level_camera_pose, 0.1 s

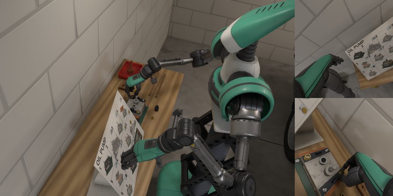R 27 1045 1171, 0 100 0, -98 0 -17, 2, tips 15 34 124, 16 59 126, 6 44 74, -10 40 66, -21 39 59. L 69 790 554, 0 100 0, 100 0 -9, 96, tips 15 12 123, 21 -106 124, 4 -106 125, -13 -107 122, -28 -104 102. Base. Camera 1132, 7 67 74, 99 -11 0
R507761543500600500402500483002t500500500i500500500m500500500r500500500l500500500 L517697388500600500600500491096t500500500i500500500m500500500r500500500l500500500 B500500500

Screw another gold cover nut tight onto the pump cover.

R507762543500600500401500517000t502518493i503480491m500500497r501500497l500500498
